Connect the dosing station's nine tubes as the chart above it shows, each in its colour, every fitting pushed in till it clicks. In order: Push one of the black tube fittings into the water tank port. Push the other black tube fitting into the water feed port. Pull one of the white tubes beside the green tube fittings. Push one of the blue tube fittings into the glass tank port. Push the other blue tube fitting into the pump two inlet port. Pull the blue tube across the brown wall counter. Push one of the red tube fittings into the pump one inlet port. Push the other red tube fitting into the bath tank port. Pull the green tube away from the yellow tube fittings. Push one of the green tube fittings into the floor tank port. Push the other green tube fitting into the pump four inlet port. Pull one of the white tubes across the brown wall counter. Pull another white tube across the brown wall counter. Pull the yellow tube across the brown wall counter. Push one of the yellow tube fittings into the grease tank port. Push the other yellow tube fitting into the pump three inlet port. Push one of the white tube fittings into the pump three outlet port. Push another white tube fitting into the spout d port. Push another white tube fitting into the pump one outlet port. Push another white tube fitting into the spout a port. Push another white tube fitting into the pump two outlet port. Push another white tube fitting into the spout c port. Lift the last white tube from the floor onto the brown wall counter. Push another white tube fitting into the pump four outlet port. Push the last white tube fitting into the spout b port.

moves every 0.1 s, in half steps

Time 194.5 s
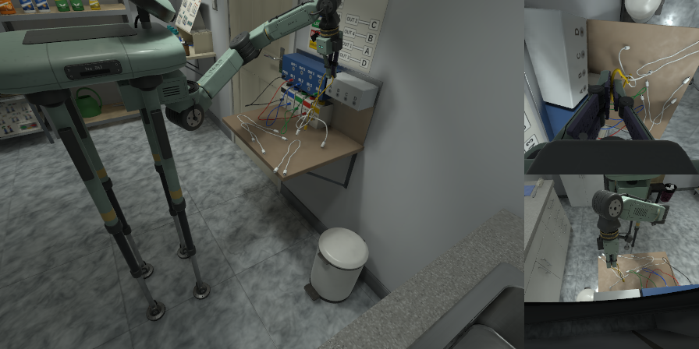C539 R568588516521597514422525442003e482572540

R511548492494500508500e513516502
R507550493493500510500e516522504
R506550494493500510500
R503548494494500511500
R503542494494500511500
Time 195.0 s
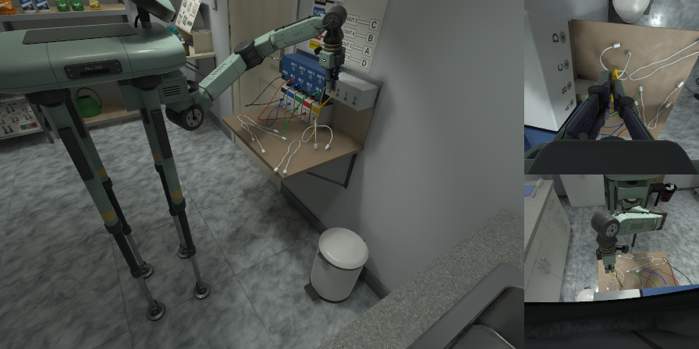C539 R570601514512599508420515441003e486578541

R501536496494500508500
R501532496496500507500
R500526497496500507500
R500520497
R501514499497500503500
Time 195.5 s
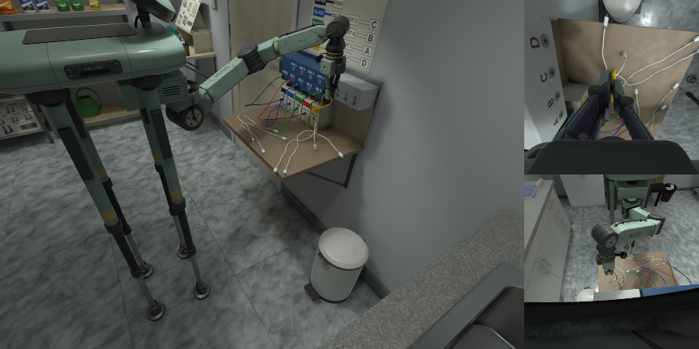C539 R570608513507600505420508441003e489583541

R500508500
R500504500499500501500
hold
hold
hold
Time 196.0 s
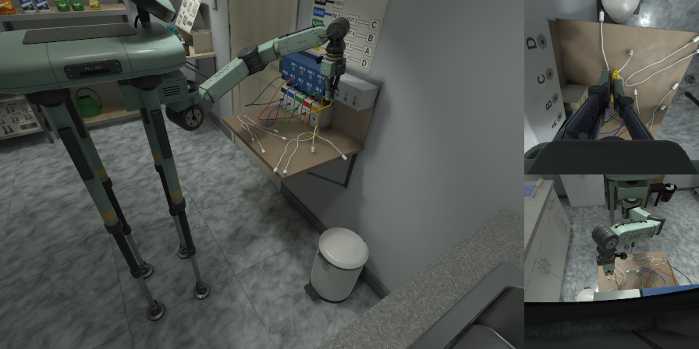C539 R570609513506600504420507441003e489584542

hold
hold
hold
hold
hold
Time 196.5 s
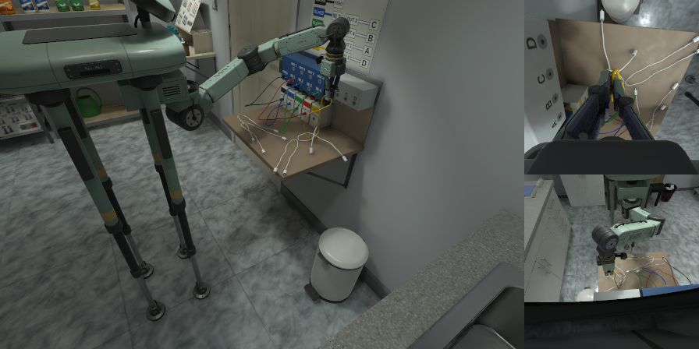C539 R570609513506600504420507441003e489584542

R511496486500498497500
R524494471502498493500e514488478
R533490459503498492500
R534488458503496492500
R533482457502496490500
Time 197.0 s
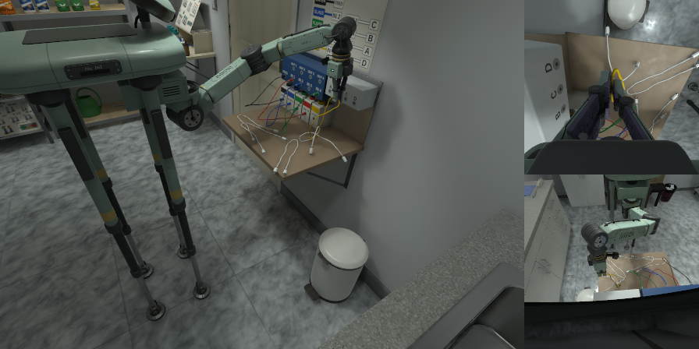C539 R577607505511599505422512439003e493582536

R530478457502496490500
R517462463503496489500
R505448473503496489500e495468480
R486436489502496487500e477460497
R475432500502496487500
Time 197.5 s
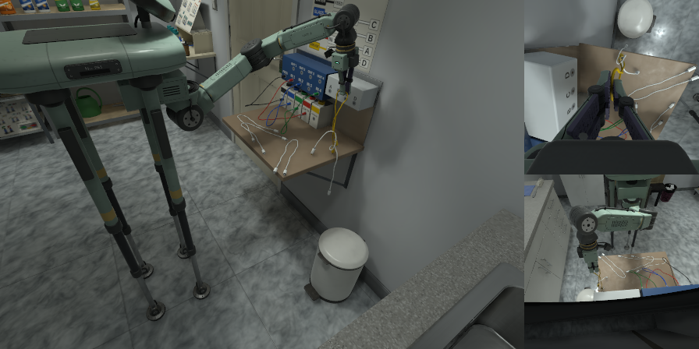C539 R578595498521597508426521436003e494575529

R467430507502496487500
R466432508503496489500
R472444508503496492500
R479460504503498494500
R489478503501498496500
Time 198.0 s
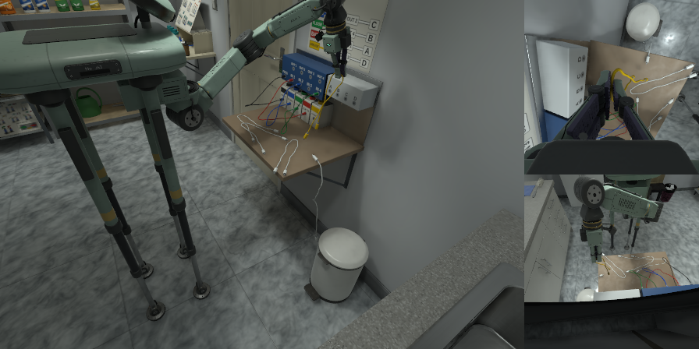C539 R571580499529595511430529435003e487569532

hold
hold
hold
hold
hold
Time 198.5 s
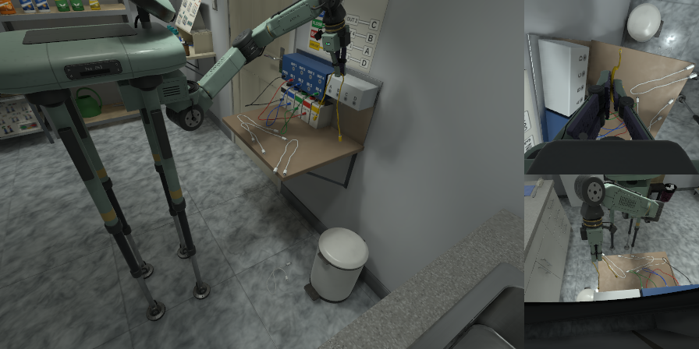C539 R571580500530595511430529435003e486568532

hold
hold
hold
hold
hold
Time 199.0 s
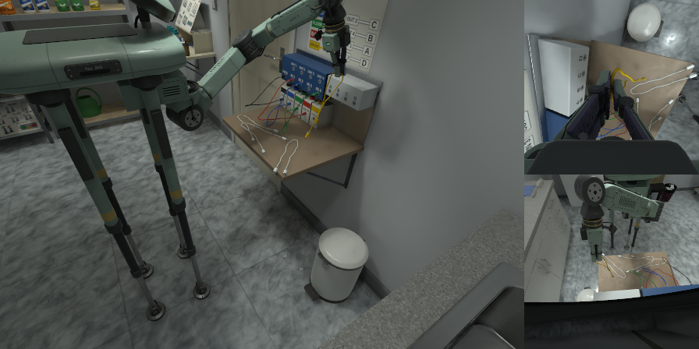C539 R571580500530595511430529435003e486568532

hold
hold
hold
hold
hold
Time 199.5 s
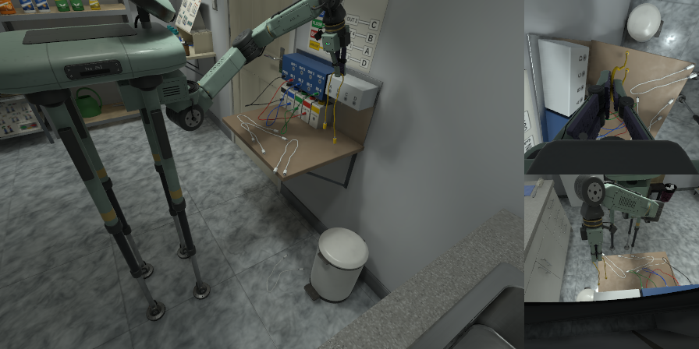C539 R571580500530595511430529435003e486568532

hold
hold
hold
hold
hold
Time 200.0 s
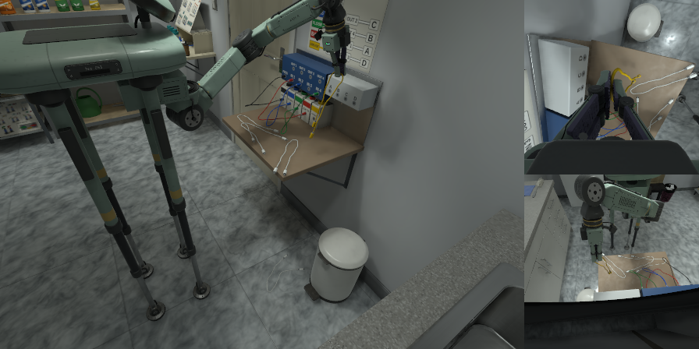C539 R571580500530595511430529435003e486568532

hold
hold
hold
hold
hold
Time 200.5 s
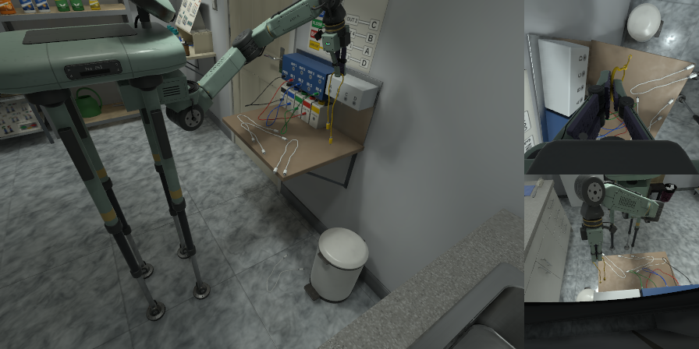C539 R571580500530595511430529435003e486568532

hold
hold
hold
hold
hold
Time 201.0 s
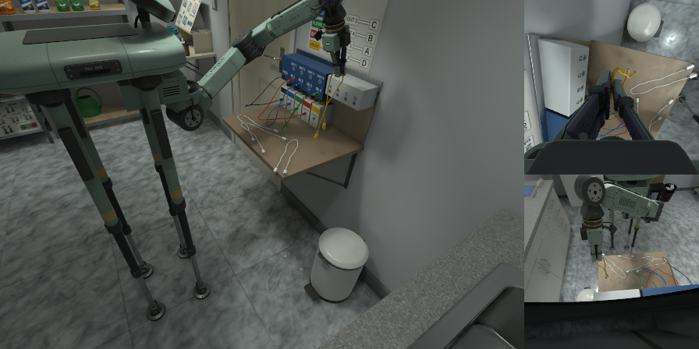C539 R571580500530595511430529435003e486568532

hold
hold
hold
hold
hold
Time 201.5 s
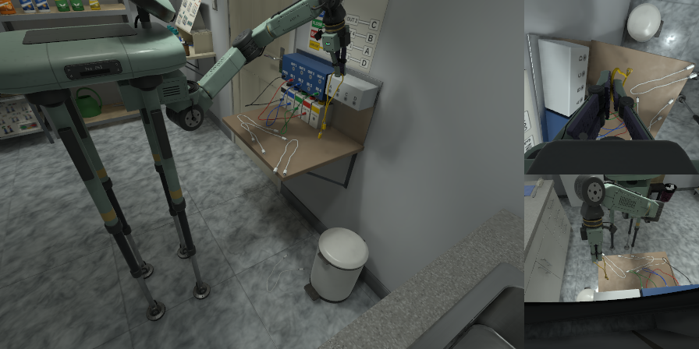C539 R571580500530595511430529435003e486568532

hold
hold
hold
hold
hold
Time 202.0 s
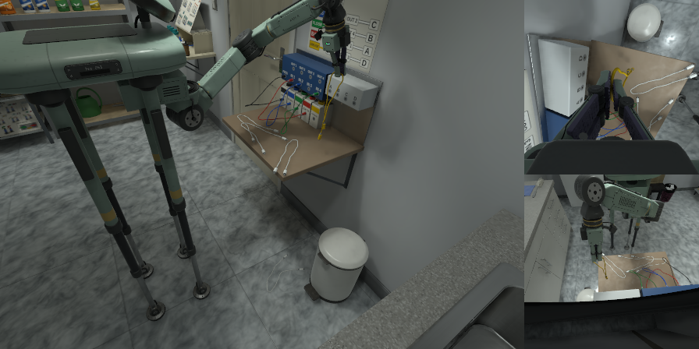C539 R571580500530595511430529435003e486568532

hold
hold
hold
hold
hold
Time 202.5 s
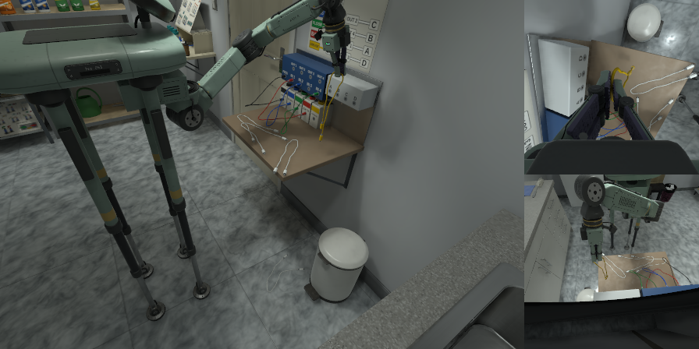C539 R571580500530595511430529435003e486568532

hold
hold
hold
hold
R500500503500498500500
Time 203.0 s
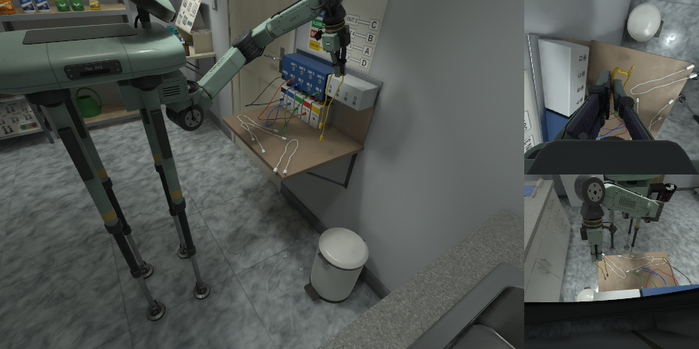C539 R571580500530595511430529435003e486568532

R500502508499496501500
R500502517499492501500
R498504527499488501500
R497506537497484503500e490498510
R497508545494480503500e490500513
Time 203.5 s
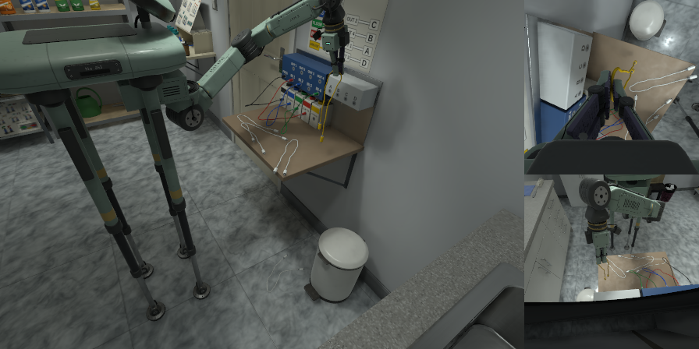C539 R571581506527596512437527427003e485568534

R498512552494478503500e488504517
R496520559496476504500
R494530559496476504500
R491538554496476504500
R488544542494478503500
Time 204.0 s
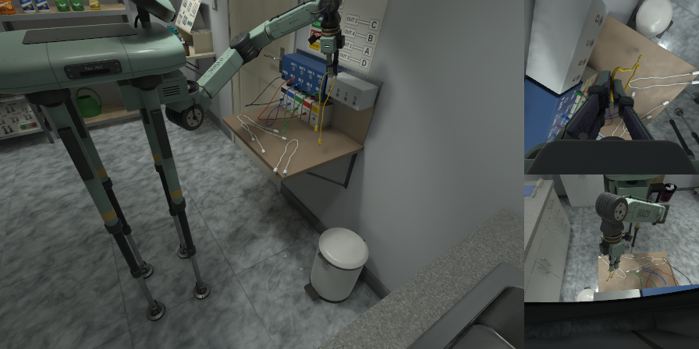C539 R569588520521597512453521414003e482572540

R487548530494480506500
R483552514494484506500e486520528
R480558497494488506500e484520527
R476560476496492504500
R474564459497496506500
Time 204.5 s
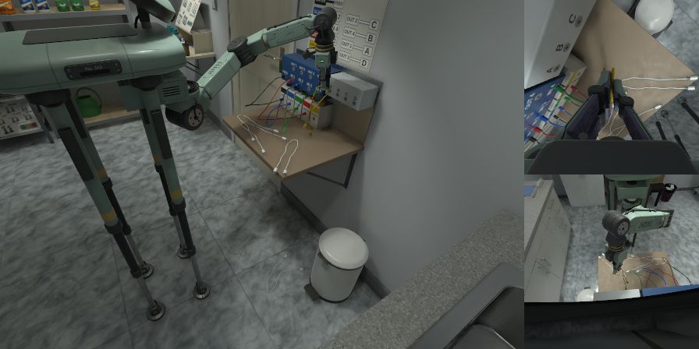C539 R564603520516598510463516409003e479578548

R472564443497498506500
R470568429496500507500
R468566425496500507500e508520506
R468566422496500507500e510518502
R468566425494500506500e514522500
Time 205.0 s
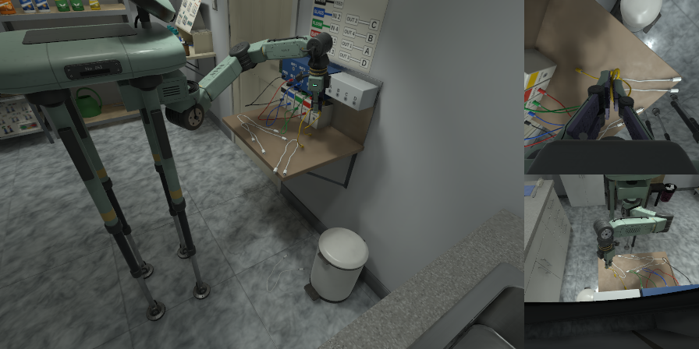C539 R556621502511599508463512408003e480583550

R470568426494500506500e518526499
R471570433496500507500e520528497
R473576435496500507500e523530495
R475582437496500507500e523532495
R478582446494500506500
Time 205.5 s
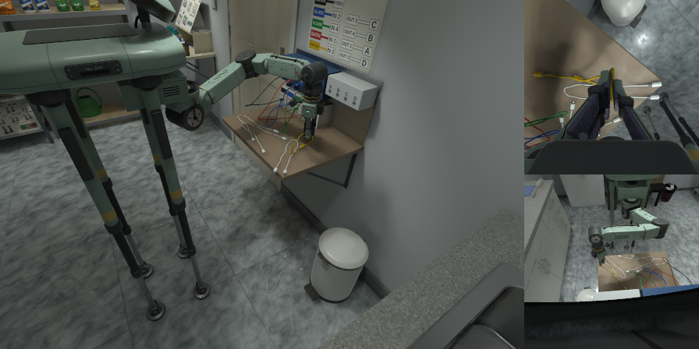C539 R549640485506600505462507408003e486591549

R479582450494502506500
R482576459496502504500
R486570466497500506500e517530495
R488566470
R489556477497500503500
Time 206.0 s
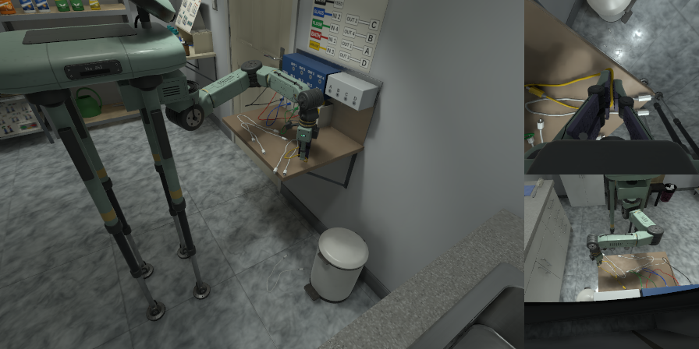C539 R545659475502600502462503408003e491600547

R492546483497500503500
R494538489497500503500
R496530490
R497518494
R499510496
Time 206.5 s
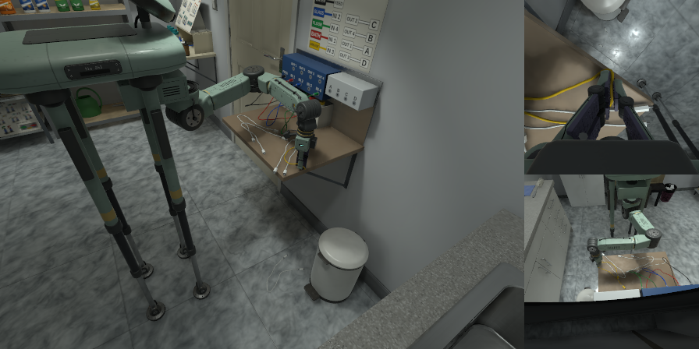C539 R543667472500600501462501408003e493606547

hold
hold
hold
hold
R501502501500500500517
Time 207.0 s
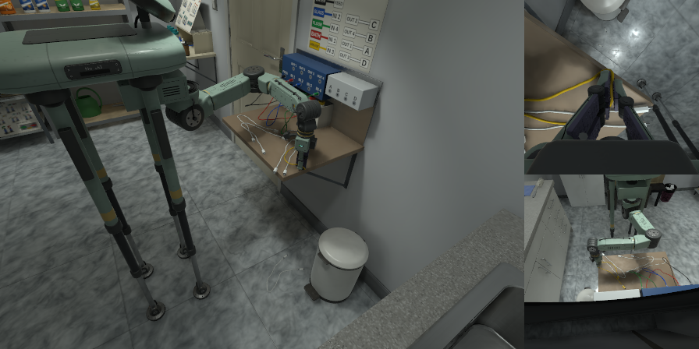C539 R543667472500600501462501408003e493606547

hold
hold
hold
hold
hold
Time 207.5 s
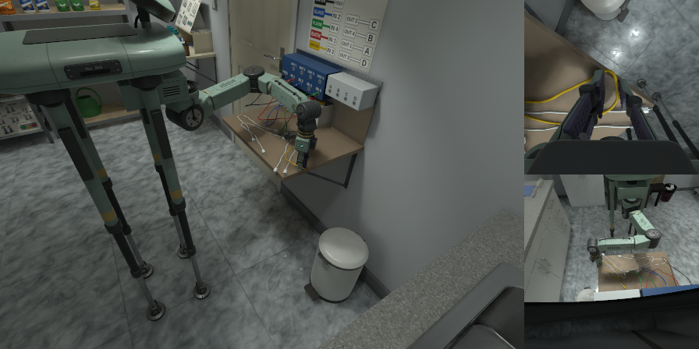C539 R544668472500600501462501408020e493606547

hold
hold
hold
R500480500
R500460503500498500528e496474499
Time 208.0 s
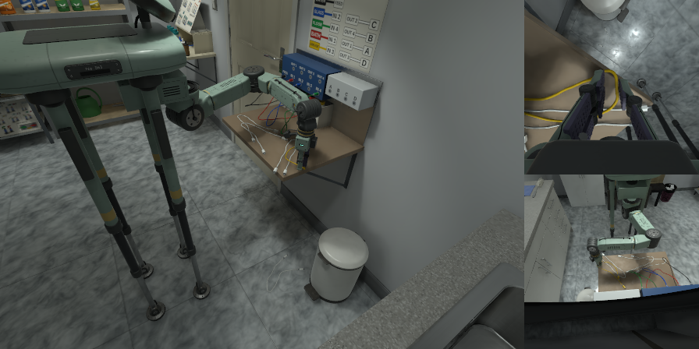C539 R544665472500600501462501408020e493606547

R503442511500488500500e489464503
R508438526500476497500e480466511
R515440547500460494500e470466518
R520446567502446493500e462462524
R524456580503440492500
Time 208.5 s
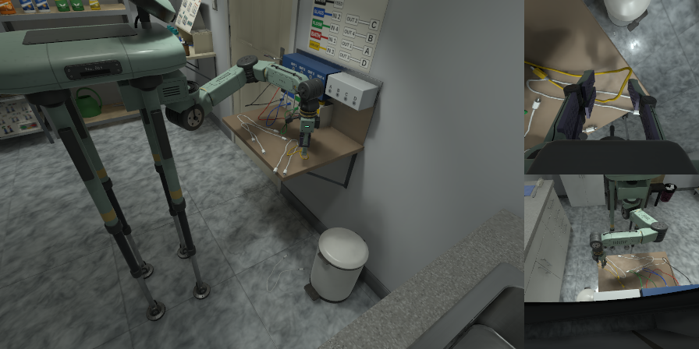C539 R547650483504600502493502400048e487596550

R526466584504440490500
R527472588506440492500
R527472588506440492500e470472512
R526474587507440493500e476472507
R526474587509440494500e480472503
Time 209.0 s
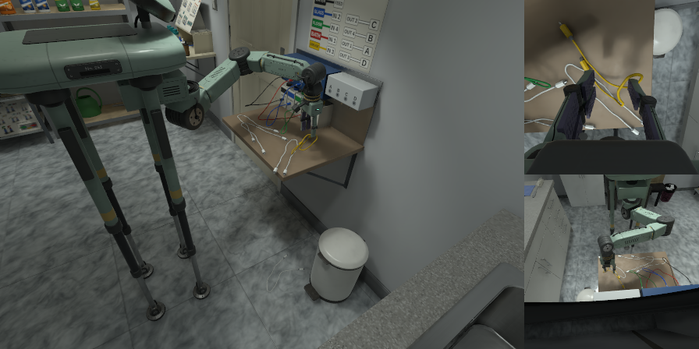C539 R554643506508599510547505412048e478589555

R526476589509440494500e486476500
R527478588509440494500e490478496
R526492587510440496500e499486493
R522514579510442496500e507496493
R514548551509450497500e514512497
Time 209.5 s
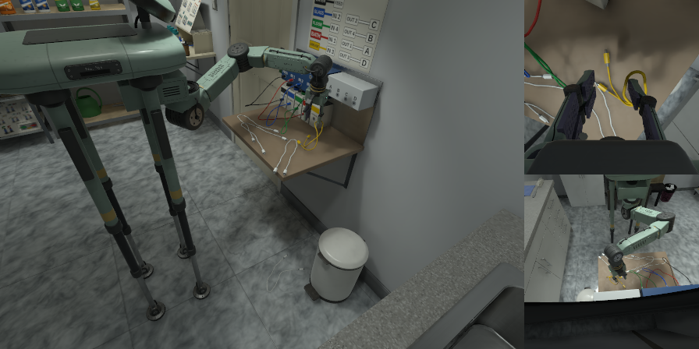C539 R561642528503598521585508449048e477585554

R505572523507460499500e517524500
R500572508506476500500e513526502
R500550508
R499528504
hold
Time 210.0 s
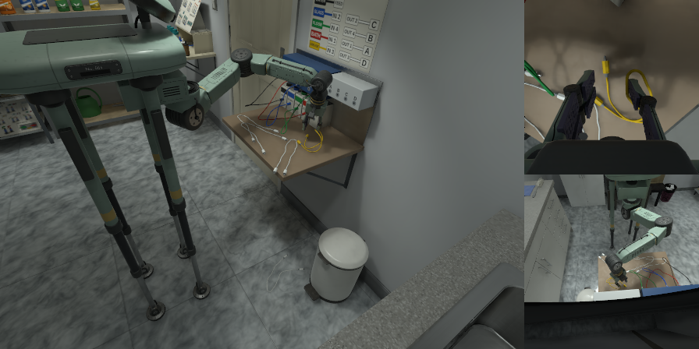C539 R561655530500597524592509462048e479591554

hold
hold
hold
hold
hold
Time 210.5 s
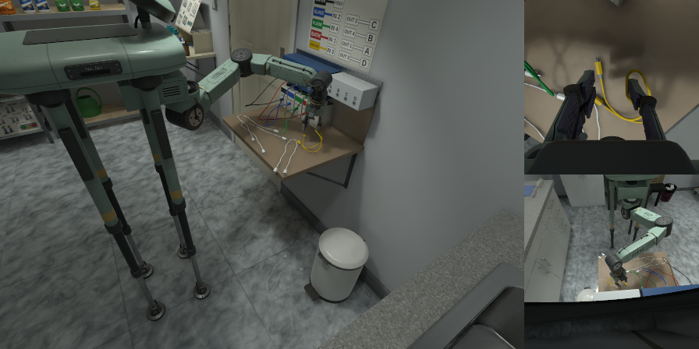C539 R561655530500597524592509462048e479591554

hold
hold
hold
hold
hold
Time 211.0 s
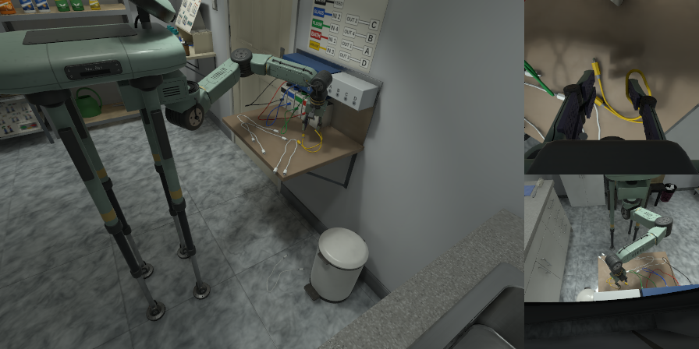C539 R561655530500597524592509462048e479591554

hold
R512504483494502497500
R523510461487504496500
R533518437482506493500e523524492
R536524420477508491500e527530490
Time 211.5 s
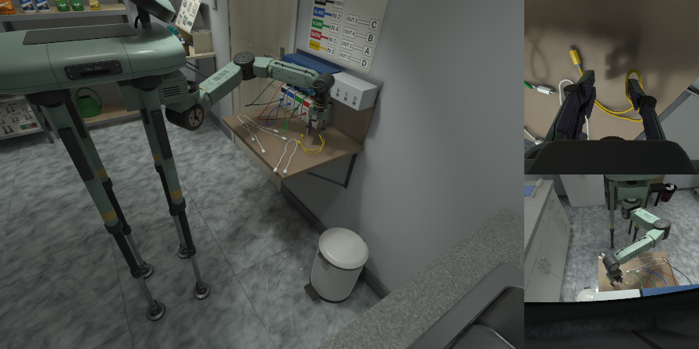C539 R566657521504599515591502458048e482594553

R532522416476508490500e523528492
R525522417477508491500
R517518422477508491500
R512510424479508493500
R505476451486506494500
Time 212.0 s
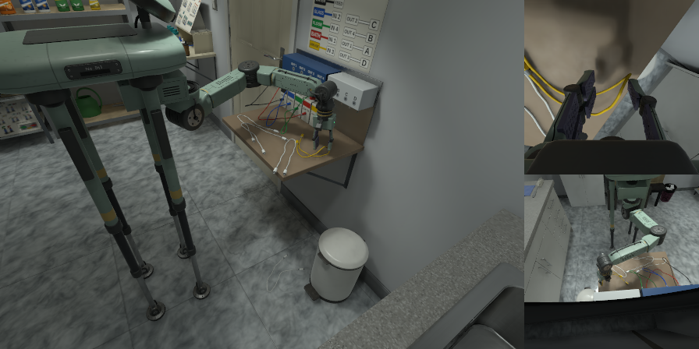C539 R571661500511599495587488453048e487602552

R497442480e494472497
R496420499
R494422503
R497434503
R497448503
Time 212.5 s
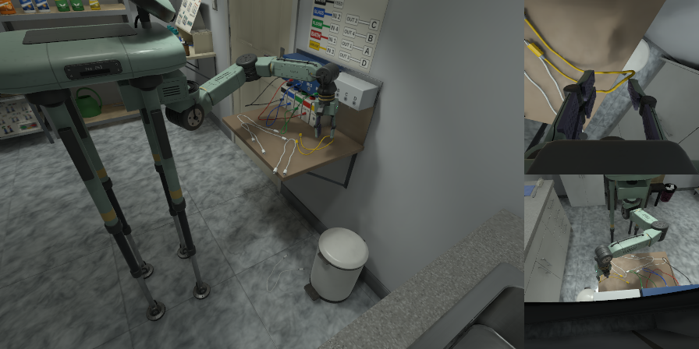C539 R570643500512599494587486453048e486595550

R499470501
hold
hold
hold
hold
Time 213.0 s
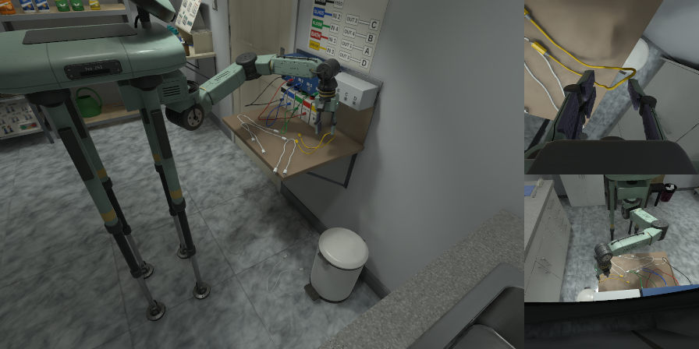C539 R570641500512599494587486453048e486593550

R491494517504490501500e490482501
R481488538510478504500
R470478563514466506500
R462472582517456509500
R458470594518448513500e466458505
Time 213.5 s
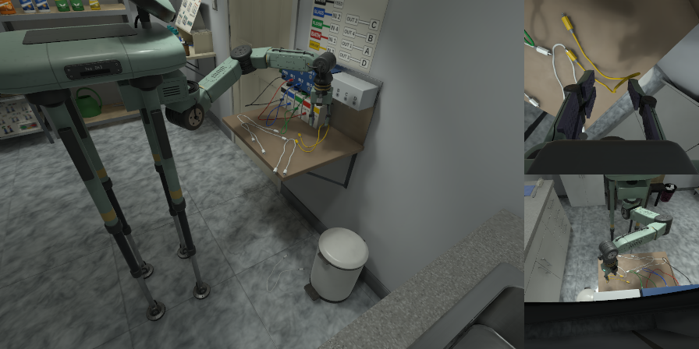C539 R563636514507599507597494476048e481587552

R456480596518446516500e473462501
R461512583518448519500e487480498
R470552563517450517500
R480580539513458516500
R486588525508470511500
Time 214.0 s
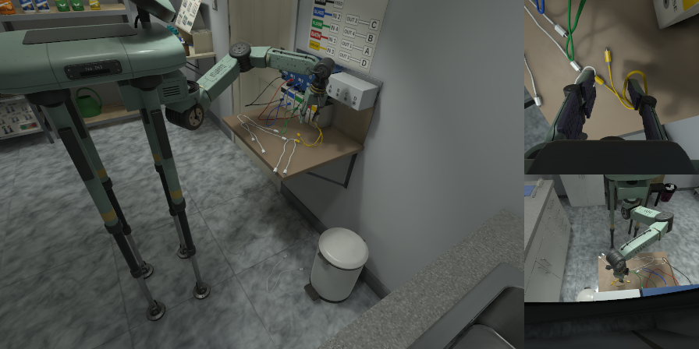C539 R555646531487597519598509520048e478585552

R488572517504484507500e507526507
R490548515
R493522510
R499508504
hold
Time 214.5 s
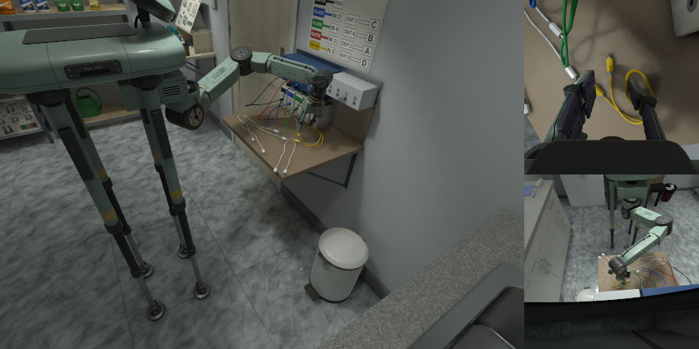C539 R554655534484597520596511524048e479589554

hold
hold
hold
R507502490500506497500
R517504480499514496500
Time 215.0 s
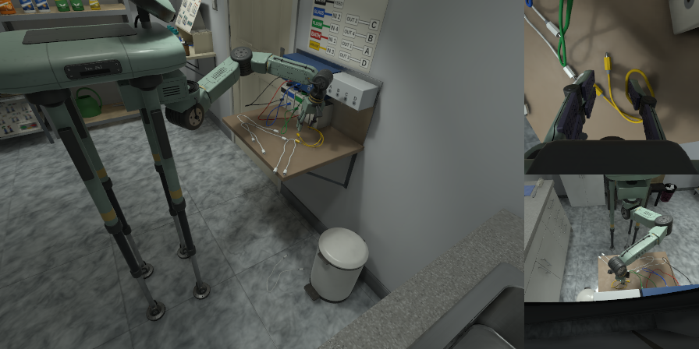C539 R555655533486597520597509522048e479589554

R527506468497522494500
R537506458496528493500
R542508451494532491500e524508485
R543508450493534493500e521508485
R540510447493536493500
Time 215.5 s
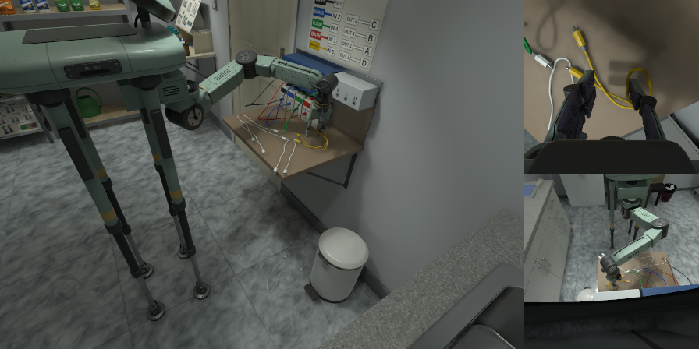C539 R564657521497598518600504495048e485592551

R536510445492534491500
R532510441492534491500
R528510440492534491500e517514489
R522512439492534494500e514510489
R518512438490536496500
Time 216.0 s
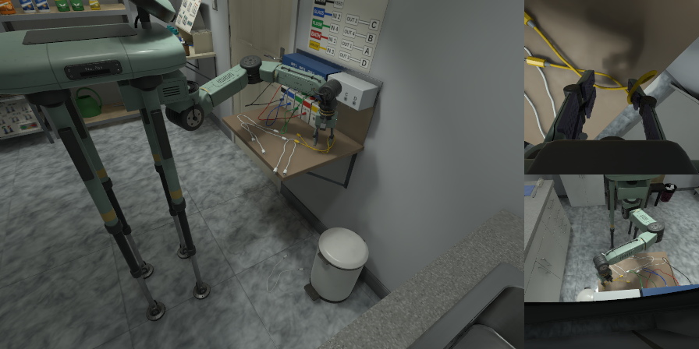C539 R571660505507599510593497464048e490596547

R514512434490536496500
R509512432489536494500
R505512434489536494500
R502512434489534497500e514520492
R498510435490534498500e513516490
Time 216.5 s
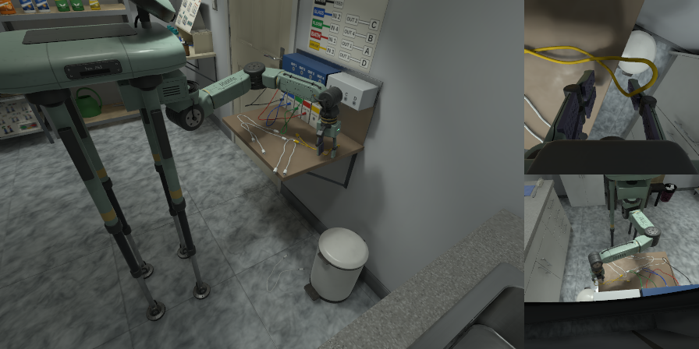C539 R573663488511599497577489437048e494602545

R494508433489536497500e513516490
R487504438490534498500
R485494442489532500500
R488468456492522500500
R492442474
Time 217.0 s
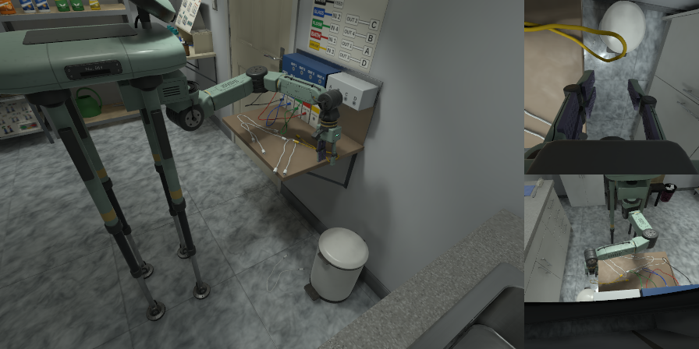C539 R570660474510599487559483421048e496604543

R493428490500502500500e499460490
R496426496
R497438497
R500452497
R501474499
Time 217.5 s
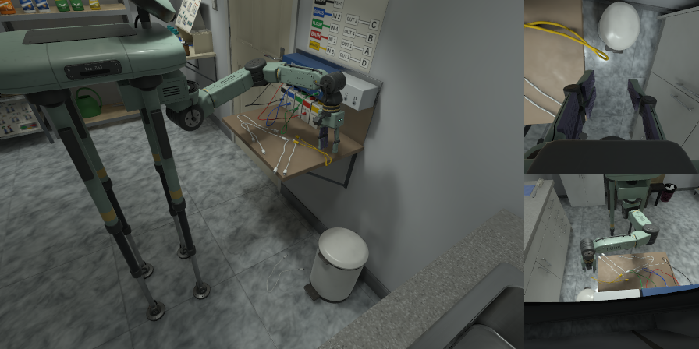C539 R569644473511599487558483421048e496596541

R500492500
hold
hold
R496498516503488500500
R490494532504476499500
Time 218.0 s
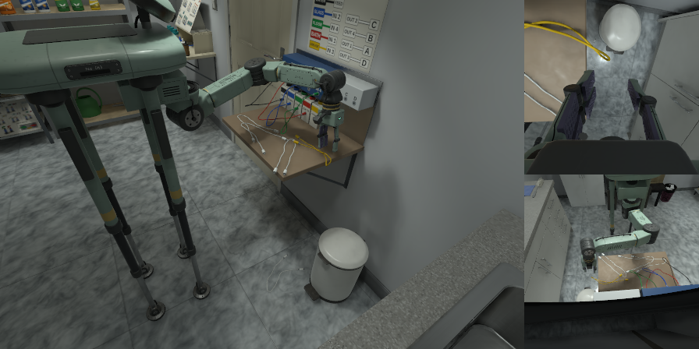C539 R569643475511599489563484424048e495596541

R482488556507460499500e464468526
R479484573508448500500
R476482585511440500500
R474484585511440500500e464490529
R473484587511438503500e469494525
